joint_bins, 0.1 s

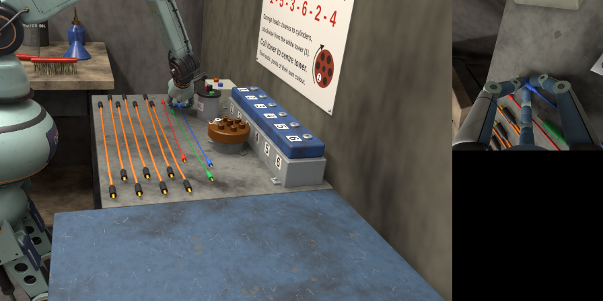R joints -12 52 100 81 39 39, 516 276 16, 10 66 -74, -11 -73 -67, 11, tips 0 -13 146, 13 5 146, -13 4 146. Torso joints 322. Base. Camera 192 -1217 552, 30 86 -42, 95 -29 8

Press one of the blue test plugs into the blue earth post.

128 128 128 128 128 128 0 128 129 127 126 127 127 130 127 127 128 128 128 128
